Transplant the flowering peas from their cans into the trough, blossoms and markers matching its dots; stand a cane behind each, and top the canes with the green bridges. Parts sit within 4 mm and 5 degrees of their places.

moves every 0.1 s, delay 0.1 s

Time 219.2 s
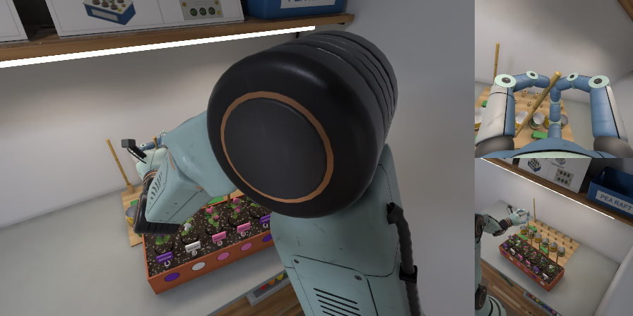C540 R446591370473505596596501526005t500485632i509506630m496505631e510521281

R523495473500504500500
R515497482500503500500
R507499492
hold
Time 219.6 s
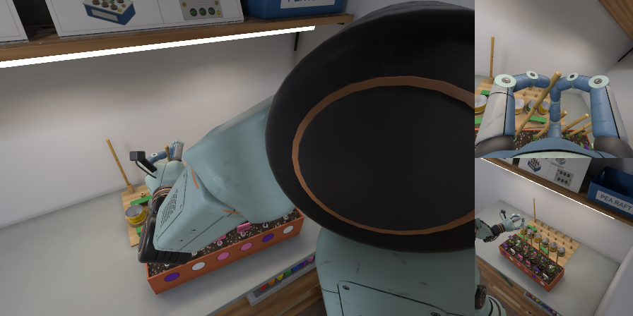C540 R456589358479505598598501521005t500485632i509506630m496505631e518517274

hold
hold
hold
R499506501
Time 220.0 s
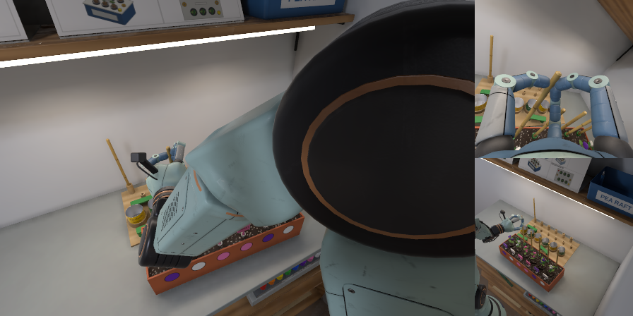C540 R457589357479505598598501521005t500485632i509506630m496505631e518516274

R498512502501500501500
R498514502
R499513501
R500514500
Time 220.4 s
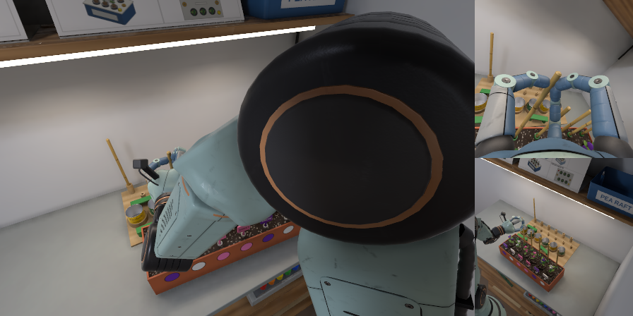C540 R456593358479504598598502521005t500485632i509506630m496505631e514518276

R500517500
R500521500
R500525500
R500526500
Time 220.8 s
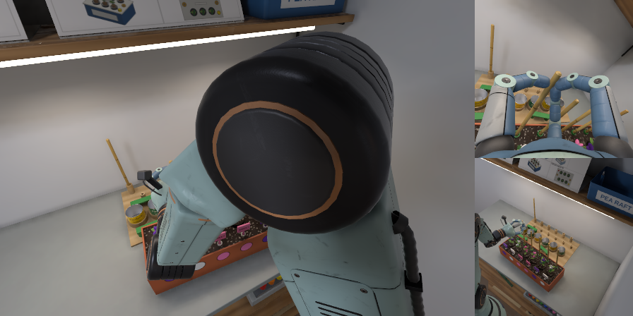C540 R456602358479504598598502521005t500485632i509506630m496505631e508521280

R500524500
R500519500
R500513500
hold
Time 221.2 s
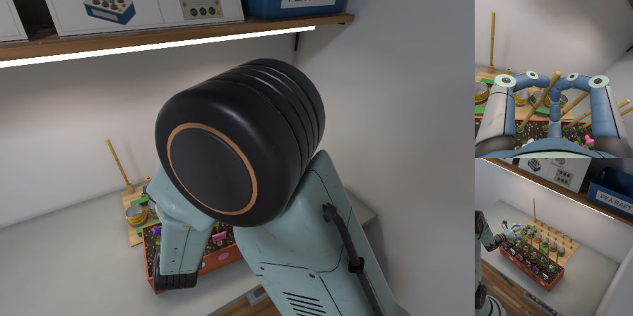C540 R456611358479504598598502521005t500485632i509506630m496505631e499527285

R501502500
R501500500
R500500500
hold
hold
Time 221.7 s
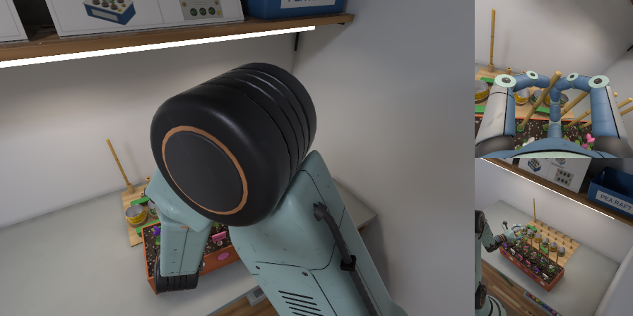C540 R456612358479504598598502521005t500485632i509506630m496505631e498528285

Rt500505497i498498498m503495496
Rt500502498i501500500m497499499
Rt500499500i505502502m491502501
Rt500498500i506503502m489503501
Ri506503502m490503501
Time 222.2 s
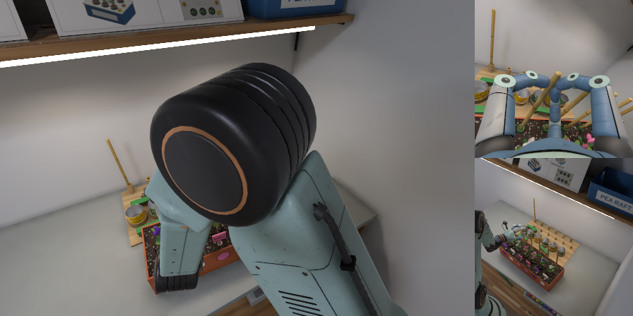C540 R456612358479504598598502521008t500484632i510506631m493506631e498528285

Rm494502501
Ri501500501m498501501
hold
Rm501500500
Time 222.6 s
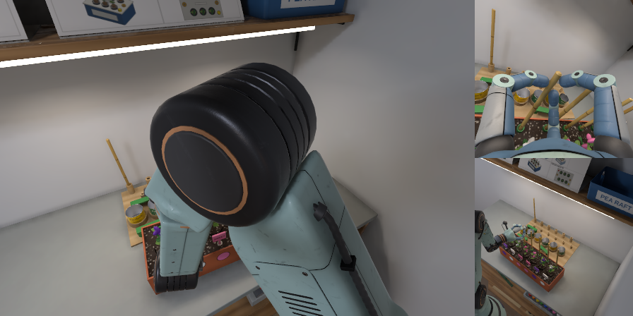C540 R456612358479504598598502521019t500483632i515509633m484509632e498528285

hold
hold
R502500491t500498500i502501500m498501500
R504499484
R504496484t500498500
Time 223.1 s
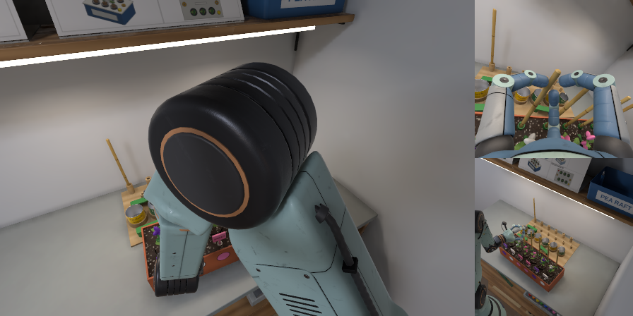C540 R457612355479504598598502521020t500482633i516509633m484509633e498528285

R503493486
R502489485500498500500
R502487482500497500500
R498492485500497500500
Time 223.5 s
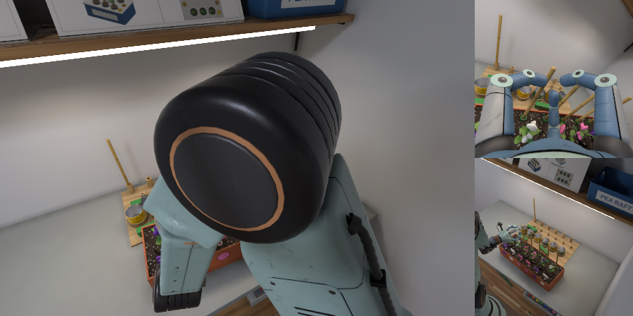C540 R458608349477504597597502523023t500480633i517510633m483510633e501524280

R491499493500496500500
R479503507500496499500
R470505519500496499500
R464507528500496500500
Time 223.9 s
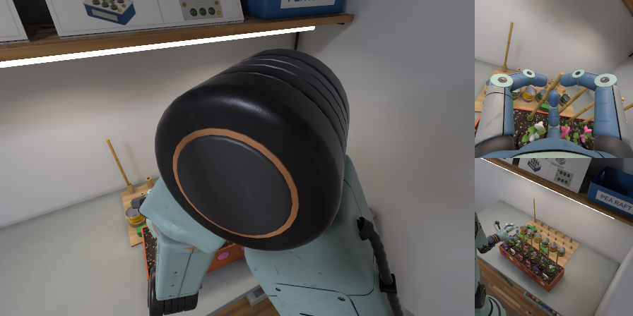C540 R452608348472504596596501528023t500480633i517510633m483510633e502524279

R462507533499496500500
R461506535499496500500
R461506535500495500500
R461507536500495500500
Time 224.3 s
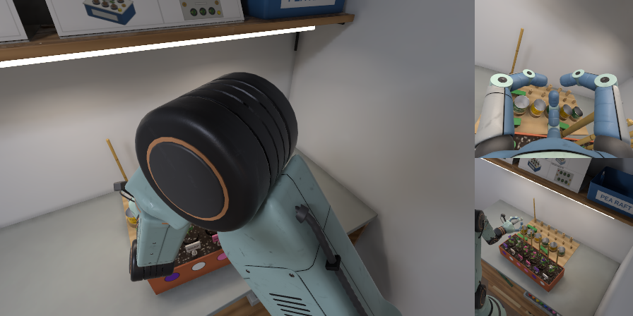C540 R435611362467505594594501533023t500480633i517510633m483510633e495530286

R460507536500495500500
R460506536500495499500
R460506536500494499500
R461506535500494500500
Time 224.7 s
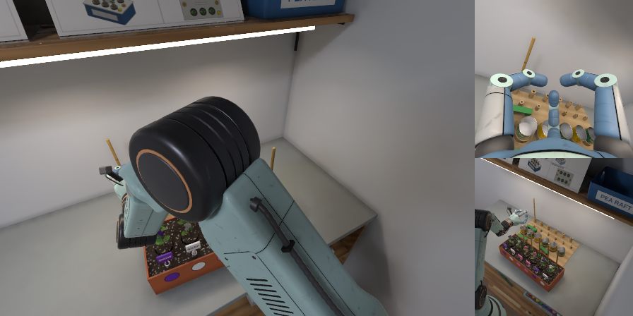C540 R417613377461505592592501539023t500480633i517510633m483510633e488539294

R461507535500495500500
R463506533500495500500
R467506530499496500500
R475504523499497500500
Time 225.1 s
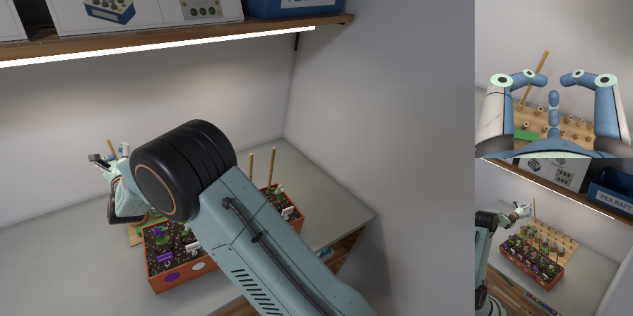C540 R400616392455505589589501545023t500480633i517510633m483510633e482550302

R484502515500497500500
R492501507
hold
hold
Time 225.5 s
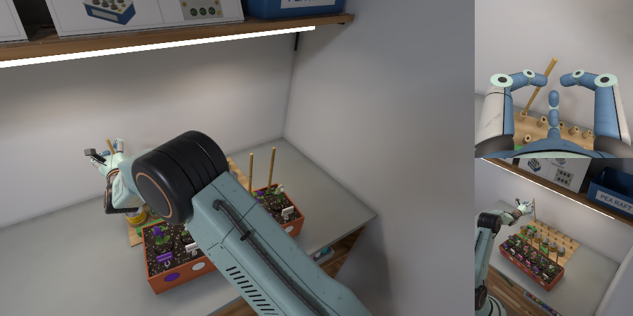C540 R394618397452506588588501548023t500480633i517510633m483510633e479557306

hold
hold
R496500505
R492500509
R491501511
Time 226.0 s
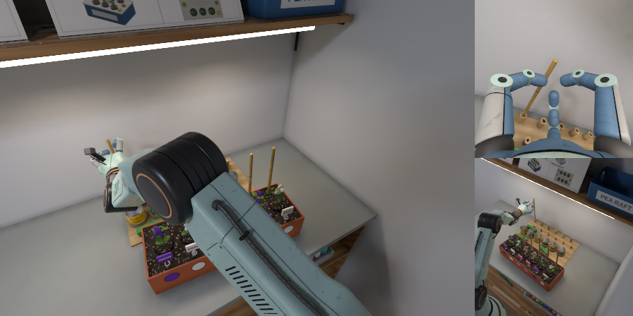C540 R393617399452505588588501548023t500480633i517510633m483510633e478558306

R491501512
R492500513
R494501512
R495501511
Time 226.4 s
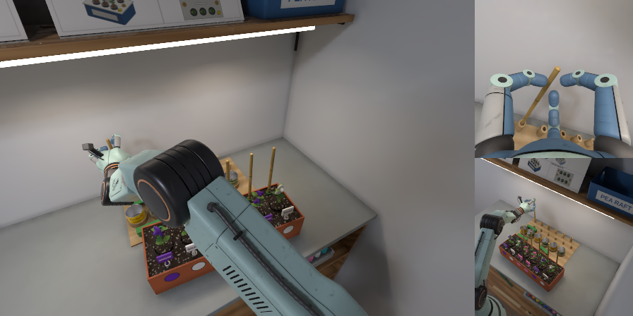C540 R389618404452506588588501548023t500480633i517510633m483510633e477562308

R495500509
R497500505
hold
hold
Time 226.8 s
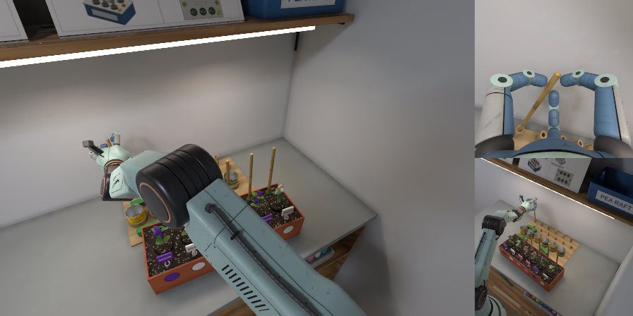C540 R387618407452506588588501548023t500480633i517510633m483510633e476566310

Rt500506500i495497500m505497500
hold
Ri495497500
Rt500499500i499500500m505497500
Ri500500499m505497499
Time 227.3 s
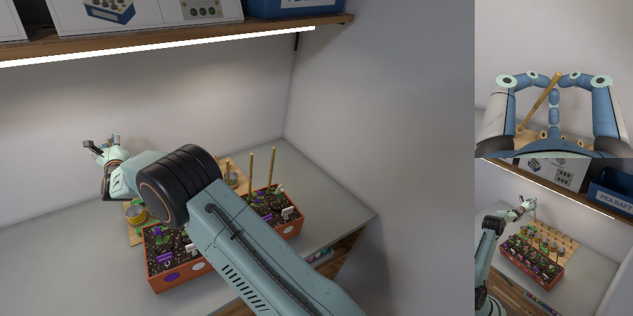C540 R387618407452506588588501548014t500485633i513508634m487508633e476566310

Rm505497499
Rm505497499
Rm504497500
Rm504497500
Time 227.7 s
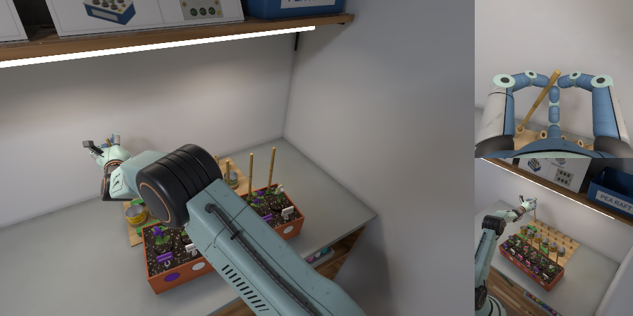C540 R387618407452506588588501548011t500483633i513508633m492505633e476566310

Rt500502499i499499499m501499499
Rt500504497i496497497m503498496
Rt500505497i495497497
Rm504497496
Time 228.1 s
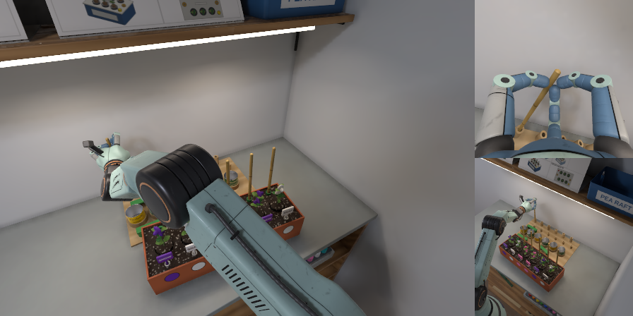C540 R387618407452506588588501548008t500484632i511506631m494505632e476566310

Rm503496497
Rt500504499i498498499m504495497
Rt500505498i497497498m504495496
Rm505494495
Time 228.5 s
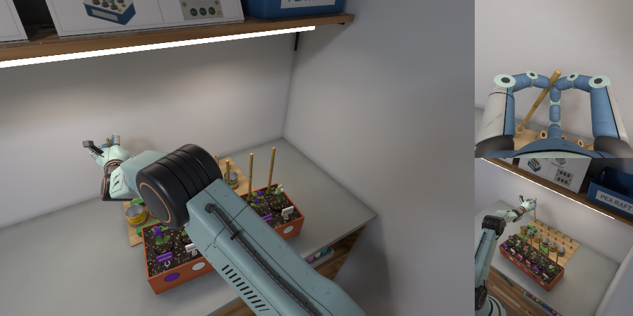C540 R387618407452506588588501548006t500485632i509506631m495506632e476566310

R500499500
R502494501
R503488502
R503482501
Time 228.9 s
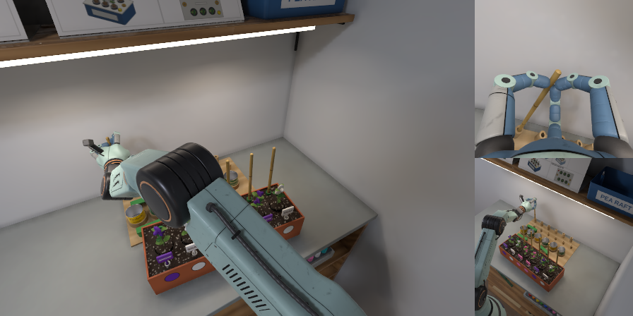C540 R388616407452506588588501548006t500485632i509506630m495505632e476565310

R502479500
R501476500
R502474498
R509475489500501500500
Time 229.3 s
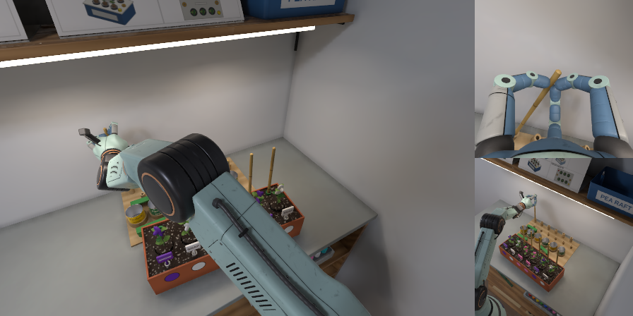C540 R389607408452506588588501548006t500485632i509506630m495505632e479560308

R517480479500502500500
R525484470500502500500
R531488464
R533490462500501500500
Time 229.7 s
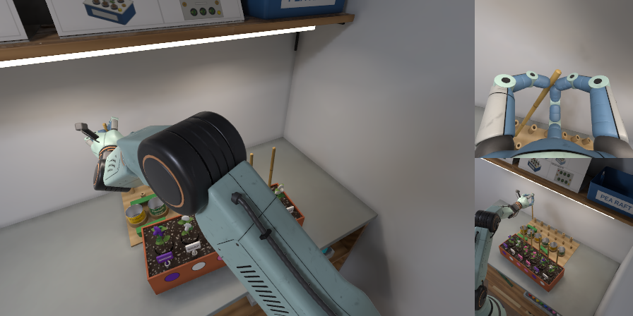C540 R397598397454505589589501546006t500485632i509506630m495505632e484547302

R534492461500502500500
R533493461
R534493461500502500500
R533493461500503500500
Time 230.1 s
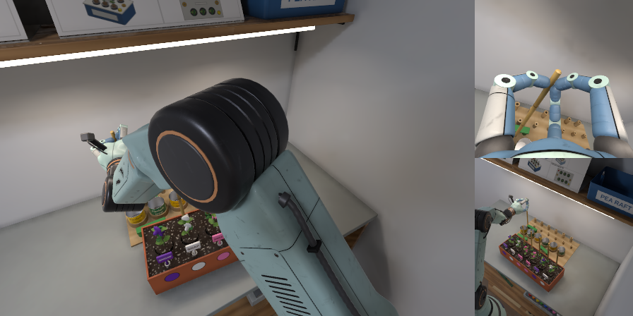C540 R412595381455505589589501545006t500485632i509506630m495505632e494533293

R534493461
R533493460500502500500
R533493462
R531493464500502500500
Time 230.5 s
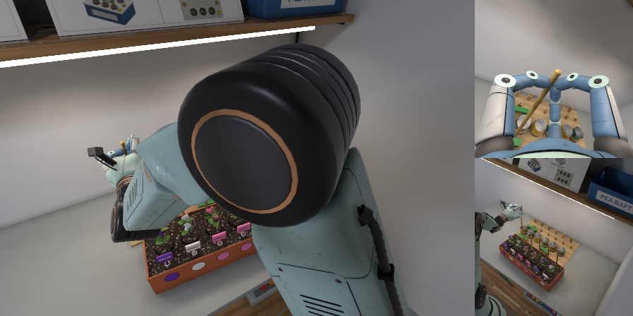C540 R427591363457505590590501543006t500485632i509506630m495505632e504524283

R528494467
R520496476499502500500t500506496i496497497m503494495
R513498484
R506499493
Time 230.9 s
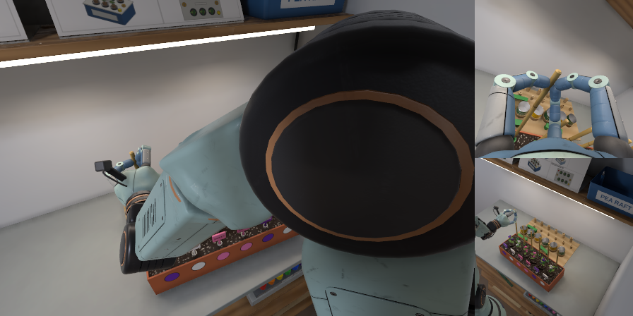C540 R438589351459506591591501541006t500485632i508506630m495505632e514518275

hold
hold
hold
hold
R500507500503500500500
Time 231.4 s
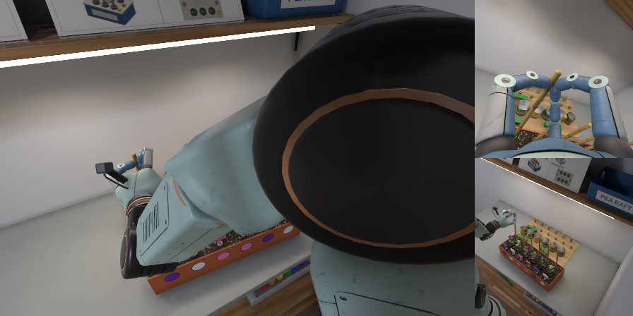C540 R439589350460506591591501540006t500485632i508506630m495506632e515517274

R500513500505500501500
R499515500504500501500
R500513500
R501514500
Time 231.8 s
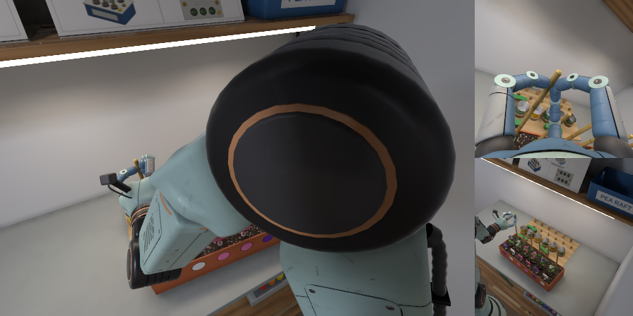C540 R439594350460501591591500540006t500485632i508506630m495506632e510520276

R500516500
R500521501t500505497m505494495
R500525500
R500526500
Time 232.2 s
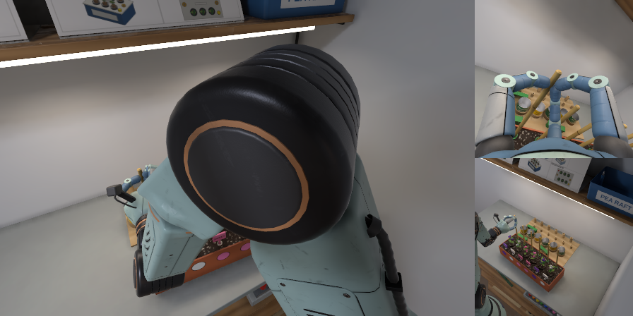C540 R439602350460500591591500540006t500485632i508506630m495506632e503523279

R500524500
R500519500
R500513500
R500506500
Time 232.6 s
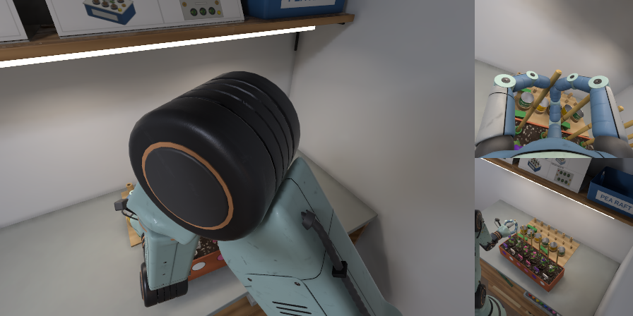C540 R439611350459501591591500541006t500485632i508506630m495506632e495529283

R500502500
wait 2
Rt500504498i498497498m504495496
Rt500502499i502499500m498498498
Rt500499500i506502501m492502500
Rt500498501i507502502m490503501
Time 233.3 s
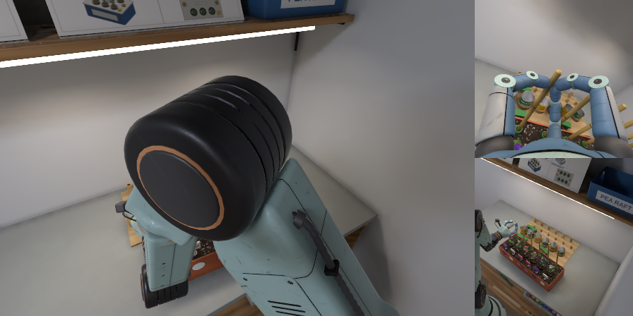C540 R439612350459501591591500541006t500485632i508506630m495506632e493530284

Rt500497501i507502502m490503501
Rt500498501i503501502m494502501
Ri501501501m498501500
hold
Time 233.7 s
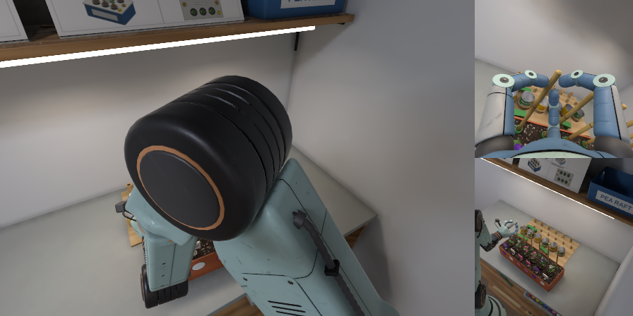C540 R439612350459501591591500541019t500482633i515508632m484509633e494530284

Rm501500500
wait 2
R504500492t500488500i510506500m490506500
R508500484t500484505i520512511m479512511
R510497485499500500500t500474512i525514512m475514512
R512493490498500500500t500467512i532518511m469518511
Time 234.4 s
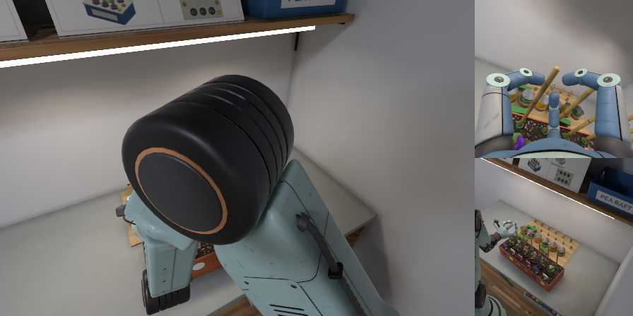C540 R441612347459501591591500541038t500473634i523514636m476514635e494529282

R518485498495499500500t500463508i528516505m472516505
R526476506493499501500t500473502i522513501m478513501
R531468514491499502500m488507500
R531464522489498503500t500495499
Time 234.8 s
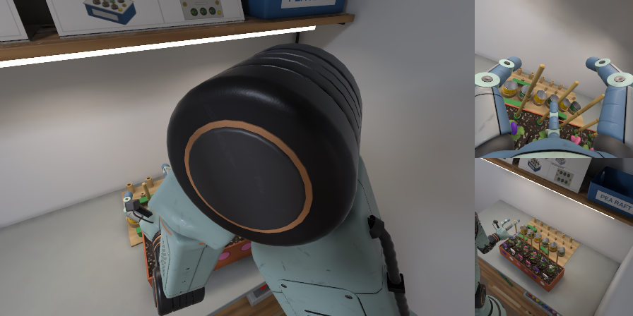C540 R449606345458506591591503542118t500432647i558533647m442534647e507521278

R522467532489498501500i502501500
R509472541490497498500
R496481548491496496500
R489490551491496494500
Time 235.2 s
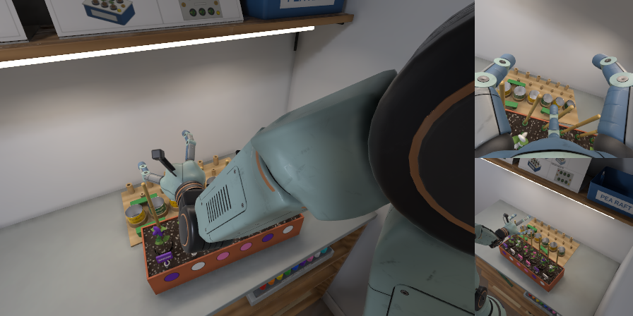C540 R457592359455520587589511543130t500427646i563536646m437537647e530513270

R488504549490495491500
R491515544489495488500
R497525536488495488500
R501531528487495488500
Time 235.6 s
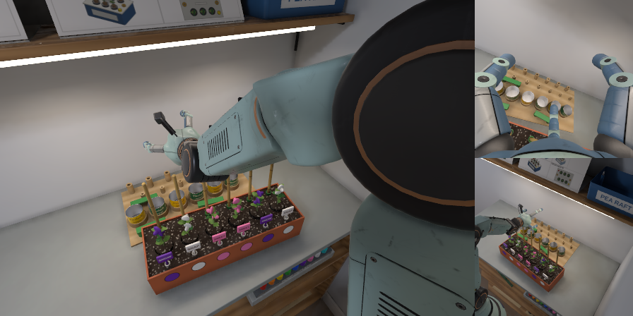C540 R453593380453539580587506548130t500427646i563536647m437537647e527515277

R504534522487495487500
R505534517488495487500
R506536515487495488500
R508536513487496488500
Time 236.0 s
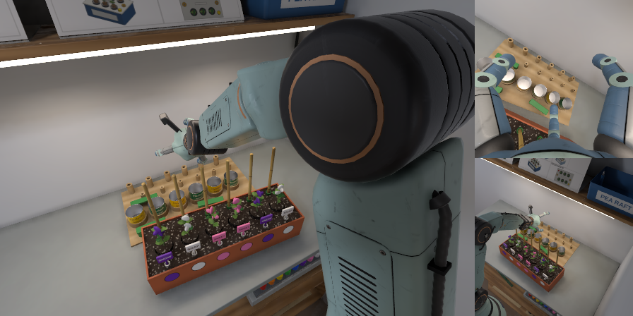C540 R455608390457561567584499554130t500427646i563536647m437537647e521520288

R510536511488496488500
R511538509487496487500
R511538507487496487500
R511538506487496488500
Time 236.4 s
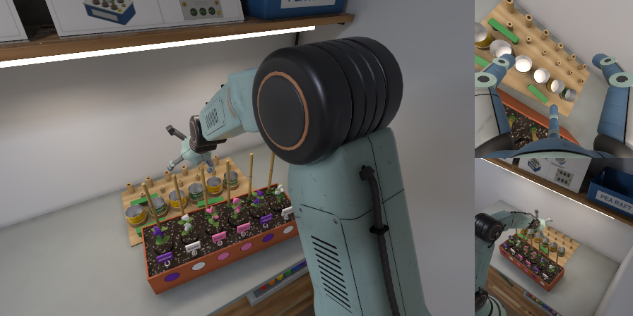C540 R459625394467580550579495561130t500427646i563536647m437537647e517527300

R511537505488496488500
R512537504488496488500
R511537504488496487500
R511536504488496487500
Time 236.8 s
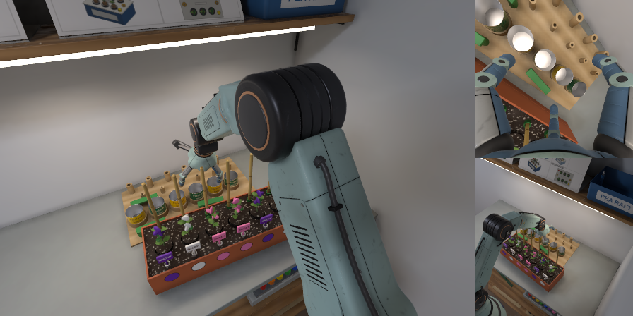C540 R464642396481593532574492567130t500427646i563536647m437537647e512536312

R508529503490496490500
R506520502493497493500
R503510501
hold
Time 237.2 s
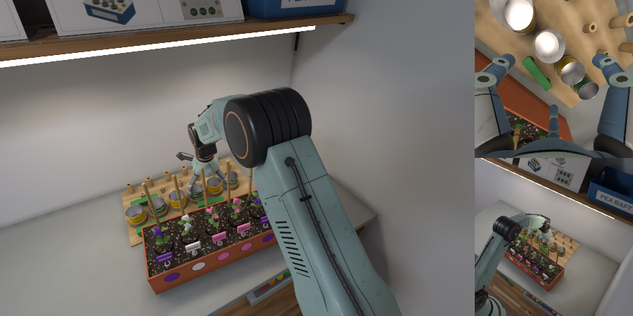C540 R468655397494598517569492572130t500427646i563536647m437537647e508547321

hold
hold
hold
R501506499
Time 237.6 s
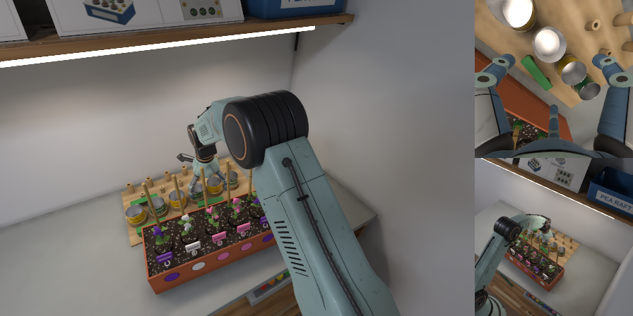C540 R469655397495598517569491572130t500427646i563536647m437537647e507548321

R502513499
R502518500
R502521500
R501521500
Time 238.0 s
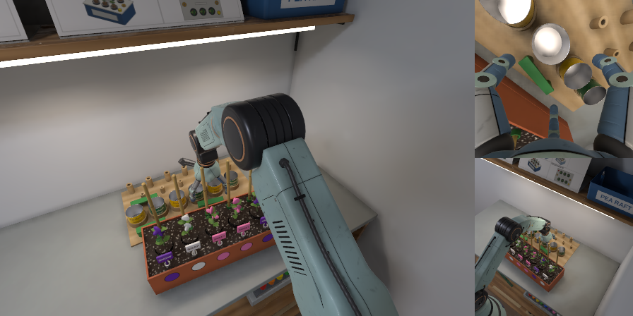C540 R469661397495598517569491572130t500427646i563536647m437537647e507549323

R500518501
R500515501
R500511500
R500505500
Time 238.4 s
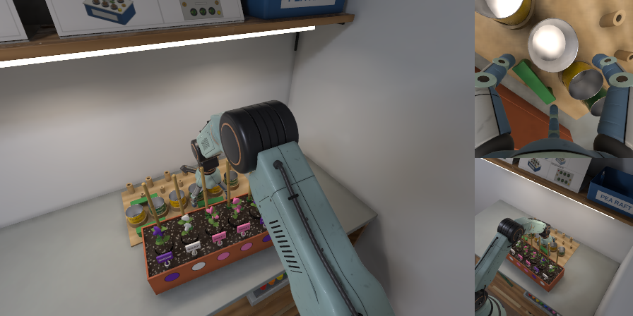C540 R469669397495598517569491572130t500427646i563536647m437537647e506554325

R500502500
hold
hold
Rt500508500i495497500m505497500
Rt500514500i490494500m510494500
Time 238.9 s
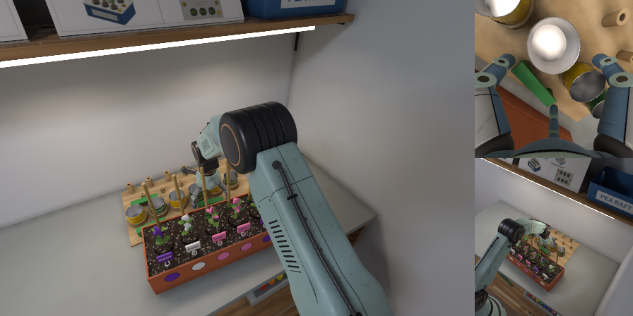C540 R469670397495598517569491572129t500427646i563536647m437536647e505554326

Rt500512500i490494500m510494500
Rt500499501i498499501m502499501
Rt500500501i497498501m505495501
Rt500502501i497499501m505495502
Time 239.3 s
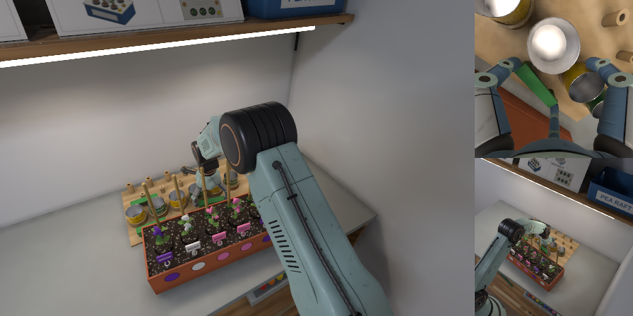C540 R469670397495598517569491572114t500435647i555532647m443534647e505554326

Rt500506500i494497500m506495500
Rt500508500i494497500m505495500
hold
Ri496499500m505493500
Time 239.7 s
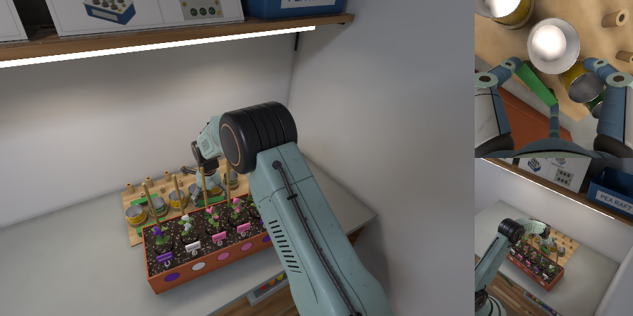C540 R469670397495598517569491572109t500436647i552529647m445534647e506554326

Rt500505500m506492501
R500499500
R500491500
R501481500
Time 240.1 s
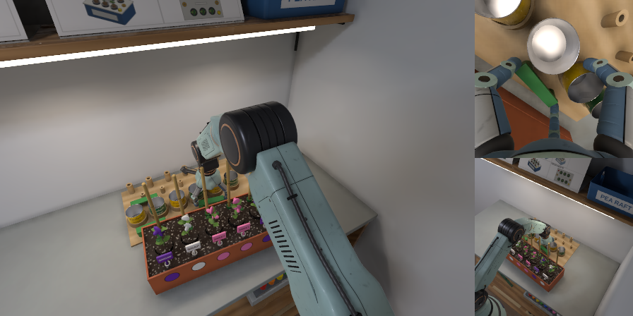C540 R469669397495598517569491572109t500436647i552529647m445533647e505554326

R504471500
R507463500500499500500i498499501m505492501
R512456500500498500500
R518451500500498499500
